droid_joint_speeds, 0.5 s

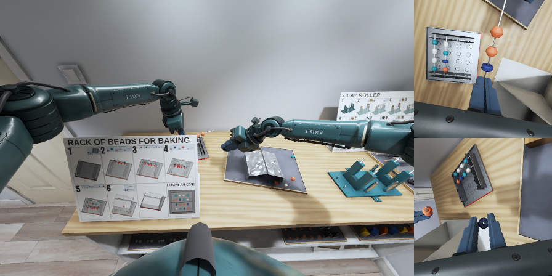R joints 86 44 -106 92 -76 30 42, 550 -102 138, 32 61 -73, 2 -77 -64, 17. L joints 95 18 -107 63 -70 70 -43, 581 72 171, 2 -20 -98, -100 -9 0, 1. Torso joints 484. Base. Camera 114 -4 571, 76 -3 -65, -4 -100 0

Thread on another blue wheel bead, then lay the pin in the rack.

[-0.42, 0.05, 0.62, -0.22, 0.81, 0.11, -0.60, 0.87, 0.00, 0.00, 0.00, 0.00, 0.00, 0.00, 0.00, 1.00, 0.000, 0.000, 0.000, 0.000]
